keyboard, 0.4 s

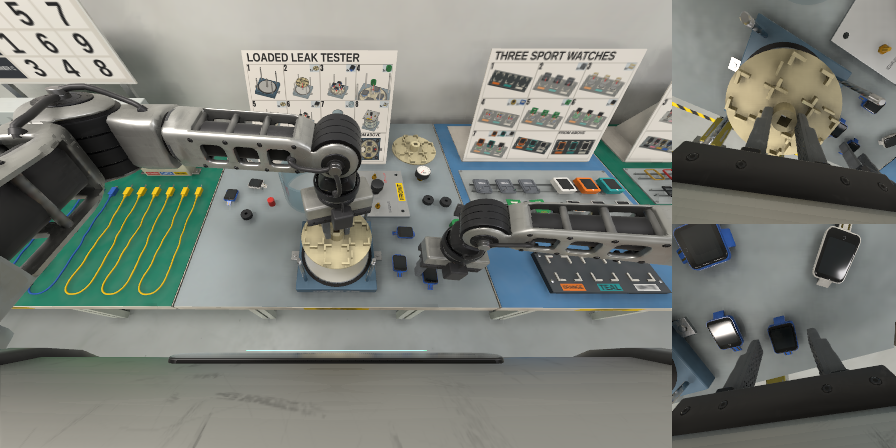R 224 496 181, 0 100 0, 100 0 -10, 57. L 1 396 234, 0 100 1, 97 0 26, 29. Base. Head 0 58. Camera 527, 0 85 53, 100 0 0

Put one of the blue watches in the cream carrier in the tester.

R> f8 x40 L> f8 x29
